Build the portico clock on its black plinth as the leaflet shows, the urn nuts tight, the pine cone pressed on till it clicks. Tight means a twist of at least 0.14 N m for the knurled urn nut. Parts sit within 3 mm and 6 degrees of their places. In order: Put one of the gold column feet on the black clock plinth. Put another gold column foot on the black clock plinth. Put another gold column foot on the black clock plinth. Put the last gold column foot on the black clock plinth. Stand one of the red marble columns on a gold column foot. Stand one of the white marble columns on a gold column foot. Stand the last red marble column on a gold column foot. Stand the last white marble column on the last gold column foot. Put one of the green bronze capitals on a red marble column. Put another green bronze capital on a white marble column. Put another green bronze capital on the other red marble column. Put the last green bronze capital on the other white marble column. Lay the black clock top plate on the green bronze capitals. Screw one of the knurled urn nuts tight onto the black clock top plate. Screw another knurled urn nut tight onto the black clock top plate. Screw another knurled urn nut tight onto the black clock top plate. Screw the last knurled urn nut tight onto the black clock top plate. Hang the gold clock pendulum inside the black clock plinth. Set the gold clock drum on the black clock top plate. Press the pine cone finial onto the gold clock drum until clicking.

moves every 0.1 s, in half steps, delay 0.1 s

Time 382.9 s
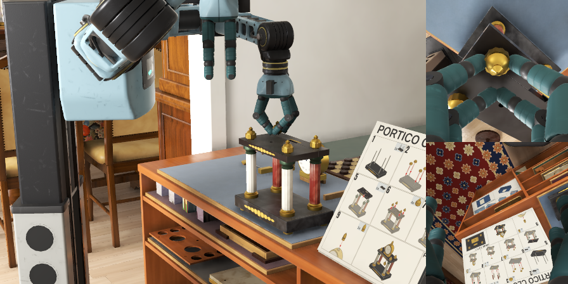C515 R501546555500600500502500600112t519434631i519566631m481566631r481434631e470520491 L534600658500600500583500444018t519517630i519483631m481494627r481506627e498539726

L487500516500628500500
L490500518500628500500
L494498519500628500500e487490511
L497498519500628500500
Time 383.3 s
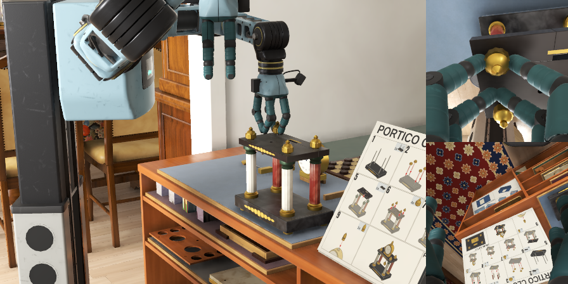C515 R500546555500600500502500600112t519434631i519566631m481566631r481434631e470520491 L532600661499600500519500402018t519517630i519483631m481494627r481506627e495539728

L501498519500628500500
L504500518500628500500
L509498516498628499500
L511498513498628499500
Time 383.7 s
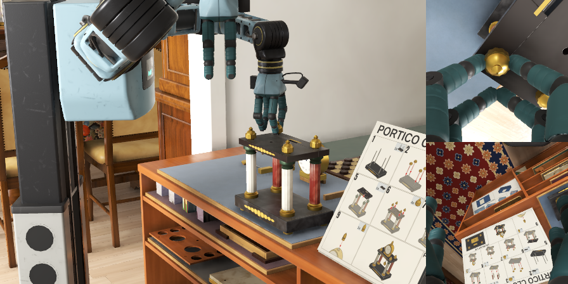C515 R500546555500600500502500600112t519434631i519566631m481566631r481434631e470520491 L533600665499600500444500417018t519517630i519483631m481494627r481506627e493539729

L515498510500628500500
L517498507500628500500e505492498
L517498502500628500500
L519498499500628500500
